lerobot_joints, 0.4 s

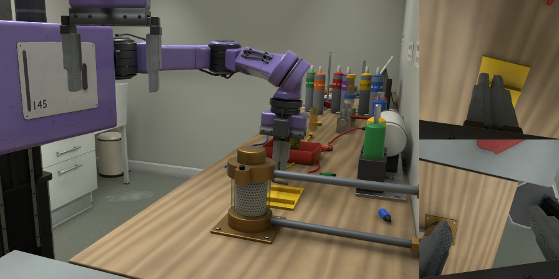R joints 121 49 86 105 -18 -130 -15, 445 -187 273, 0 0 -100, -86 -50 0, 94. L joints 92 52 85 96 -54 -106 -3, 524 250 56, -5 -1 -100, 98 19 -5, 4. Torso joints 721. Base. Camera 833 -613 323, -48 85 -22, 87 50 0
{"right_j1.pos": 120.7, "right_j2.pos": 49.3, "right_j3.pos": 86.2, "right_j4.pos": 105.3, "right_j5.pos": -18.0, "right_j6.pos": -130.4, "right_j7.pos": -14.7, "right_grip.pos": 100, "left_j1.pos": 91.6, "left_j2.pos": 52.4, "left_j3.pos": 84.6, "left_j4.pos": 95.6, "left_j5.pos": -53.6, "left_j6.pos": -105.9, "left_j7.pos": -2.6, "left_grip.pos": 4, "t1.pos": 720.6, "forward.pos": 0.0, "left.pos": 0.0, "turn_left.pos": 0.0}

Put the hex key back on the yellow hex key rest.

{"right_j1.pos": 120.5, "right_j2.pos": 49.4, "right_j3.pos": 86.3, "right_j4.pos": 105.4, "right_j5.pos": -18.2, "right_j6.pos": -130.2, "right_j7.pos": -14.8, "right_grip.pos": 100, "left_j1.pos": 86.0, "left_j2.pos": 53.5, "left_j3.pos": 86.6, "left_j4.pos": 96.9, "left_j5.pos": -62.3, "left_j6.pos": -100.7, "left_j7.pos": -6.7, "left_grip.pos": 0, "t1.pos": 721.7, "forward.pos": 0.1, "left.pos": 0.0, "turn_left.pos": 0.0}
